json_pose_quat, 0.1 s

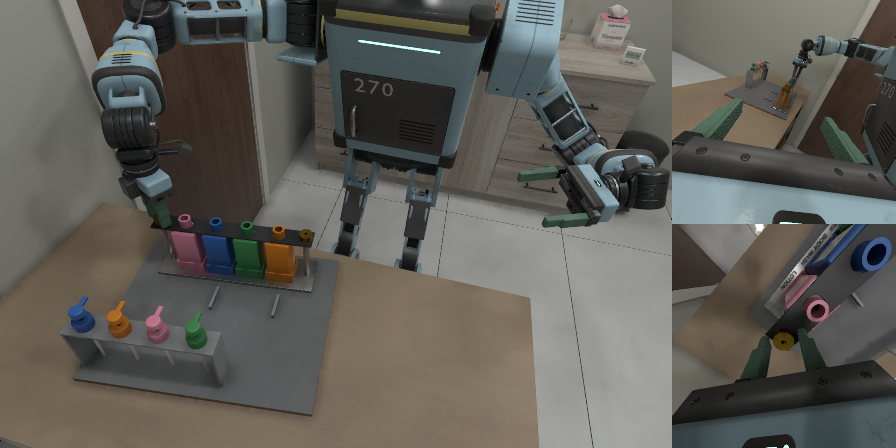R 513 -397 948, 0 0 -100, 43 90 0, 38. L 331 324 1052, 38 -92 -7, -92 -39 8, 110. Base. Camera 1041 139 1560, -70 -20 -69, -30 95 3
{"right": {"position": [0.513, -0.397, 0.948], "rotation": [0.002, 0.219, 0.976, 0.000], "gripper": 0.038}, "left": {"position": [0.331, 0.324, 1.052], "rotation": [0.401, 0.625, -0.382, 0.550], "gripper": 0.110}, "base": [0.000, 0.000, 0.000]}

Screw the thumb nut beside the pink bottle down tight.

{"right": {"position": [0.513, -0.396, 0.948], "rotation": [0.002, -0.004, 1.000, -0.002]}}
